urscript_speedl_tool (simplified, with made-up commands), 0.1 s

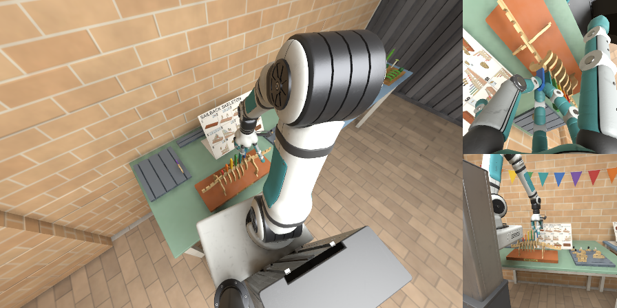R 65 664 472, 0 100 1, -81 1 -58, 3, tips 0 -9 146, 98 -32 141, 6 8 147, -6 8 146, -100 -32 140. Base. Camera 913, 0 83 56, 100 0 0

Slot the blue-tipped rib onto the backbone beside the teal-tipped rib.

speedl(in_tool([0.002, -0.002, 0.023, 0.00, 0.00, 0.00]), a=5)
rq_move(255)
set_thumb([0.000, 0.000, 0.000])
set_index([0.000, 0.000, 0.000])
set_middle([0.000, 0.000, 0.000])
set_ring([0.000, 0.000, 0.000])
set_little([0.000, 0.000, 0.000])
set_base([0.000, 0.000, 0.00])
